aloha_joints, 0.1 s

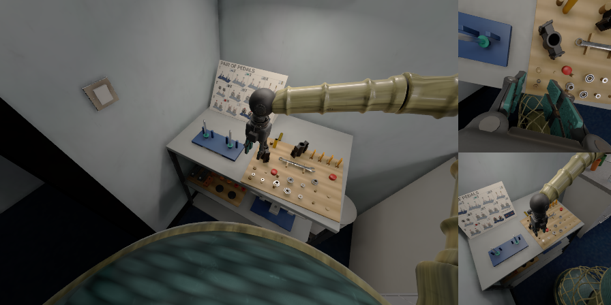R joints 105 27 72 117 97 75 -74, 602 31 146, 0 -1 -100, -34 -94 1, 43. Torso joints 659. Camera 125 19 683, 62 16 -76, 25 -97 0
[1.834, 0.475, 1.260, 2.035, 1.696, 1.308, -1.291, 0.38, 0.659]

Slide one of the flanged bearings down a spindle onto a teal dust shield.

[1.826, 0.554, 1.224, 2.124, 1.653, 1.290, -1.256, 0.38, 0.660]
